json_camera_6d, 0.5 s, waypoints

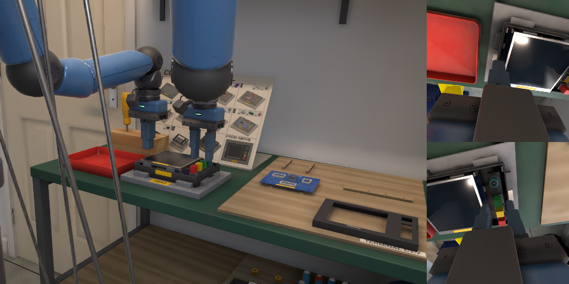R -29 32 969, -4 97 25, 89 15 -43, 30. L -178 6 1042, -4 97 25, 89 15 -43, 0. Base. Camera 357, 4 -97 -25
{"right": {"position": [-0.029, 0.032, 0.969], "rotation": [0.453, -0.202, 0.868, 0.890, 0.151, -0.429], "gripper": 0.030}, "left": {"position": [-0.178, 0.006, 1.042], "rotation": [0.455, -0.203, 0.867, 0.890, 0.148, -0.432], "gripper": 0.000}, "base": [0.000, 0.000, 0.000]}

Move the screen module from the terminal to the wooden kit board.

{"right": {"position": [-0.032, 0.051, 0.977], "rotation": [0.453, -0.203, 0.868, 0.890, 0.152, -0.429], "gripper": 0.030}, "left": {"position": [-0.175, 0.027, 1.045], "rotation": [0.455, -0.203, 0.867, 0.890, 0.148, -0.432], "gripper": 0.000}, "base": [0.000, 0.000, 0.000]}
